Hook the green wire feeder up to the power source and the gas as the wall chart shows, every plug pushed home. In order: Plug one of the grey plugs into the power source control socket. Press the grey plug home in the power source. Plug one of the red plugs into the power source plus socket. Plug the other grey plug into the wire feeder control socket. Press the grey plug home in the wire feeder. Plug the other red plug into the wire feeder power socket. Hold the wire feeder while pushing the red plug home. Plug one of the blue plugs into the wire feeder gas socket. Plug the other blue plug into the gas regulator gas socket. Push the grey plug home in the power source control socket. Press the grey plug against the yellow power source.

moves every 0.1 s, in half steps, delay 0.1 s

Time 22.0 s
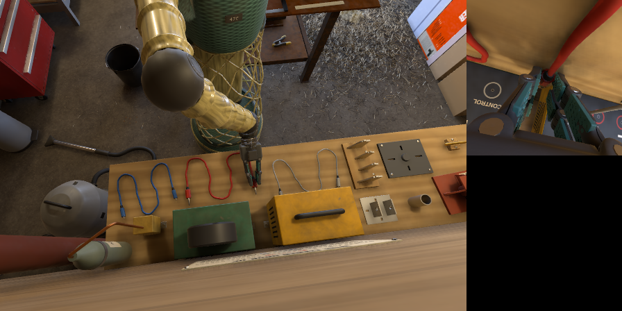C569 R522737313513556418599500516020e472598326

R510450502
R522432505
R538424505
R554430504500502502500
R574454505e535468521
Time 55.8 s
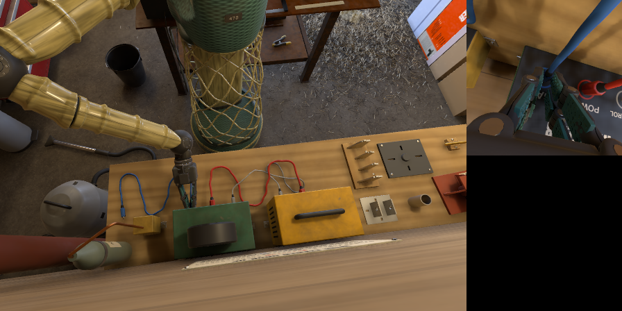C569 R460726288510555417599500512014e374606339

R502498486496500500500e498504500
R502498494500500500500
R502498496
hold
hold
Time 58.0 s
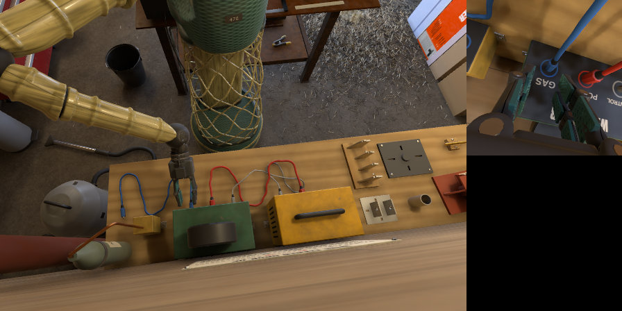C569 R457719292511556418599500513040e367600344

R406490505500494500500e397500590
R396496502500492500500
R394496502500492500500
R402496501500494500500
R414498503500496500500e425524601
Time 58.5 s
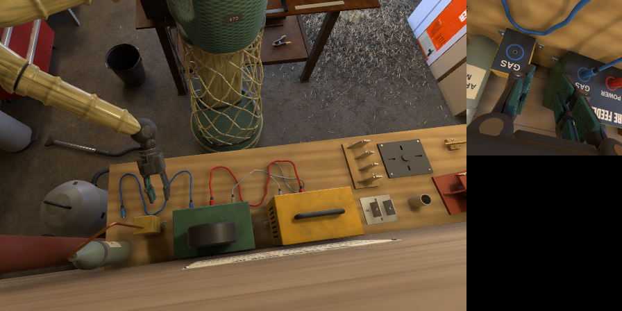C569 R431715294516556419598500519040e341600369

R428498502500496500500e439528590
R434498500500496500500e443534590
R442498500e455536580
R454498502500498500500e476512551
R458498501500498500500e491478526
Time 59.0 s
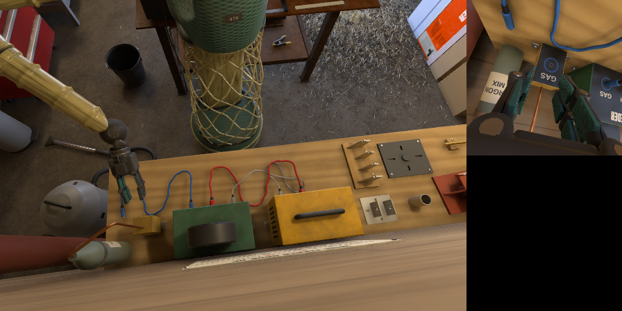C569 R411715294519556419597500523040e323608395

R458496499500498502500e500460512
R446500500500496502500e506448506
R424504501500496500500e510440506
R424516497500496500500e508460502
R452534492e504502492
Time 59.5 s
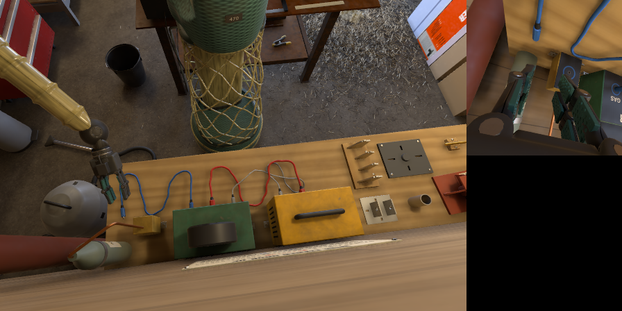C569 R395715294522556420596500527040e323597400

R478542487e498526490
R496536488500500500500e496534492
R502518494
hold
R504498502
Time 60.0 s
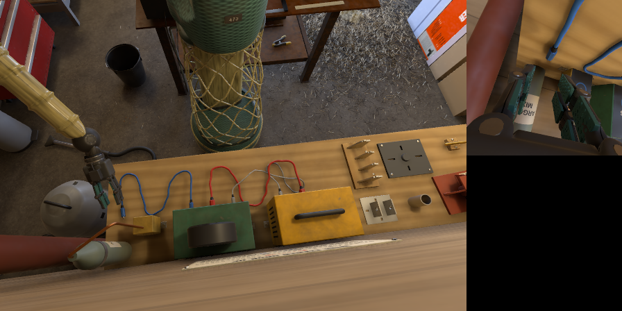C569 R388724291524556421596500528040e322602398

hold
hold
hold
R502510494500500500488
R506520488
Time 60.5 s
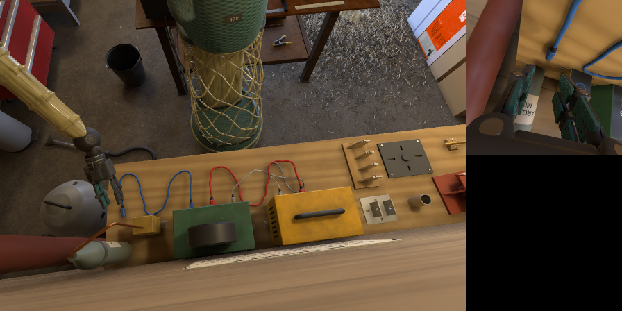C569 R388724291523556420596500528040e322602398

R506528486500502500500e494544498
R507526484e492548502
R506526486500502500500e502536488
R506526488e509518476
R508528488
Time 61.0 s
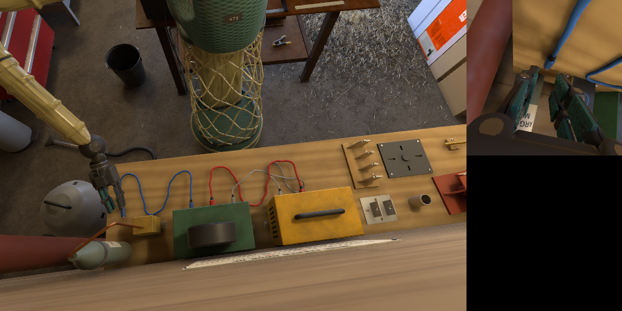C569 R390731287522556420596500527028e322612396

R508526490
R504516494
R502508498
hold
hold
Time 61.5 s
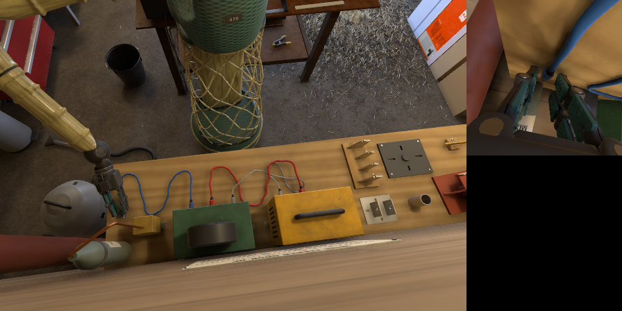C569 R390737285522556420596500526028e324615391

R500498502500500502472
R500500502
R502500500
hold
hold
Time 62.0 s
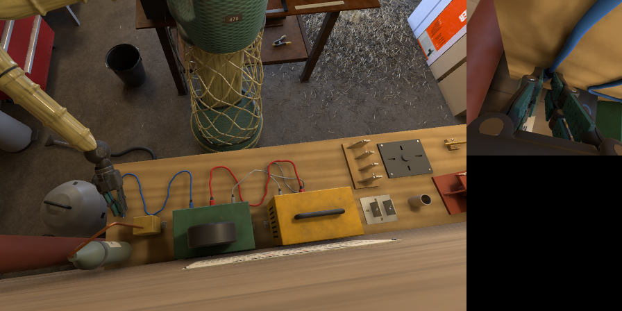C569 R390737285522556420596500527015e324615390

hold
R500490504
R502480506
R510466510e485496531
R516458511e489488526
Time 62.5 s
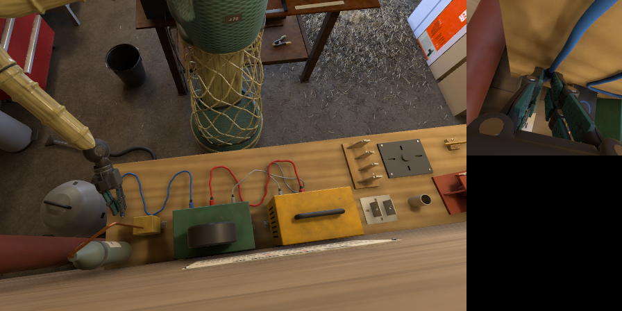C569 R391734286522556420596500527014e324614392

R531454515500504500500e508462494
R553454514500508500500e525446463
R570466514500512500500e544444432
R579484515500516500500e559456410
R576500513500516500500e559476410
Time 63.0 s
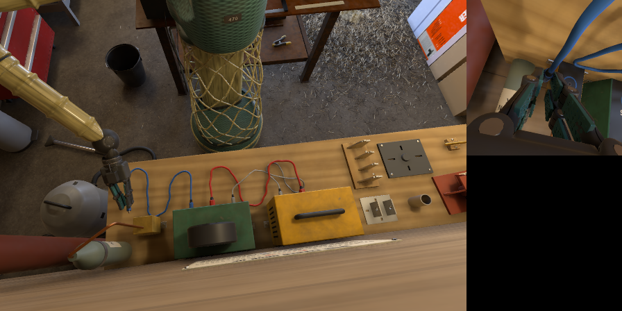C569 R403724289516556419598500519014e328604387

R568510508500512500500e551498424
R554514502500506500500e542506441
R530512499e529506463
R516506497e511502484
hold
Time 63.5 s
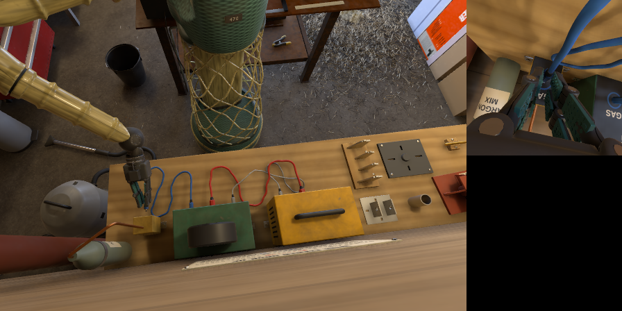C569 R417727291510556418599500512014e341601368

hold
hold
hold
hold
hold
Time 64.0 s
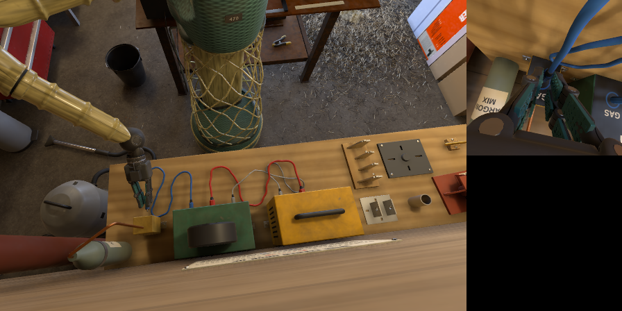C569 R418727291510556418599500512014e341602368

hold
R502498496
R502498490
R503498484502500500500
R505498482
R505498482
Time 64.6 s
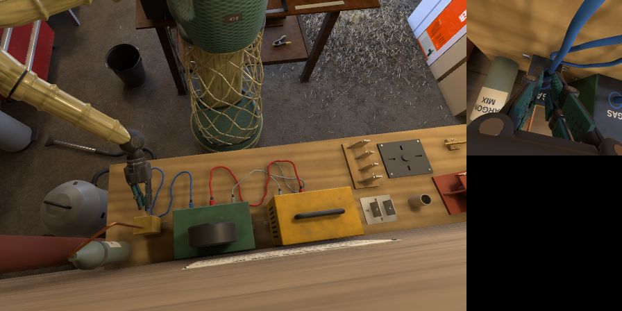C569 R418726288510556418599500512014e342601367

R503500484
R502500488
R502498492
hold
hold
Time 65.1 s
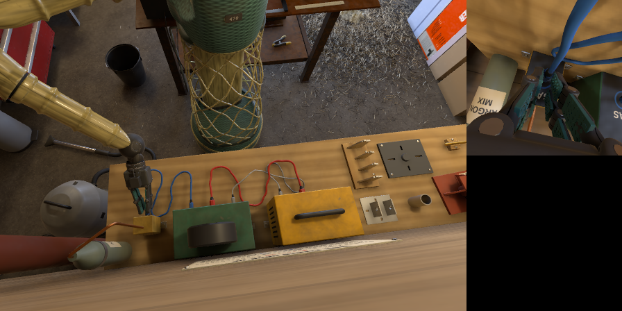C569 R419726285510557418599500512014e345600364

R502500490
R503500484494500500500
R503500478492500500500
R505498470490500500500
R505498468
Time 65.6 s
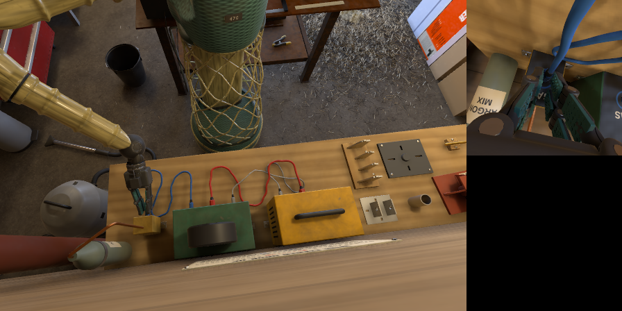C569 R419726284510556418599500512014e345601364

R503498472492500500500
R503498474
R501498478
R502498486496500500500e496508502
R500496494500500500500e494502506
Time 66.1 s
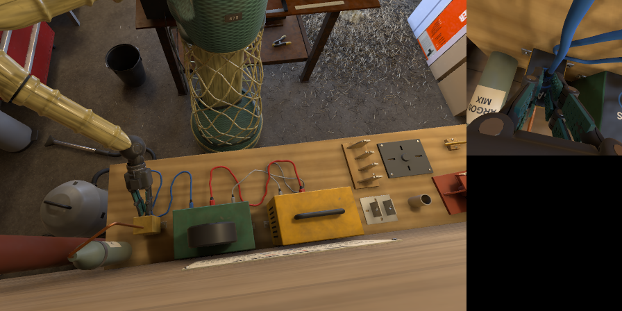C569 R419727283510555417599500512014e346601363

R502496496
hold
R504498494498500500500
hold
R502498496
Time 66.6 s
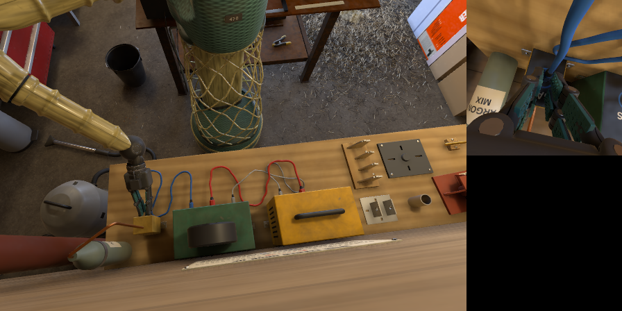C569 R419726283510556418599500512014e345601363

R502498498
R502498502500500500500
hold
hold
R502498502500500500525
